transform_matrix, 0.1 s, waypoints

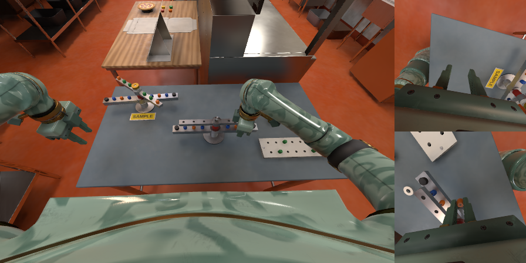R 382 -186 134, 0 -4 -100, -94 34 -2, 15. L 351 396 188, 0 -2 -100, 100 1 0, 39. Base. Camera 102 -2 616, 51 -1 -86, -3 -100 0
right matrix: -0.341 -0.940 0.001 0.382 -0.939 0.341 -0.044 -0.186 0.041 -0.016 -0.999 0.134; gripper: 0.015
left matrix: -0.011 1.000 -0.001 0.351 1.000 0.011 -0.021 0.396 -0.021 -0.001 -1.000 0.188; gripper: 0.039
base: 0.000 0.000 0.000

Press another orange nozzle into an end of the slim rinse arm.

right matrix: -0.335 -0.942 0.002 0.399 -0.942 0.335 -0.009 -0.110 0.007 -0.005 -1.000 0.150; gripper: 0.000
left matrix: -0.010 1.000 -0.005 0.350 1.000 0.010 -0.012 0.395 -0.012 -0.005 -1.000 0.188
base: 0.000 0.001 0.000
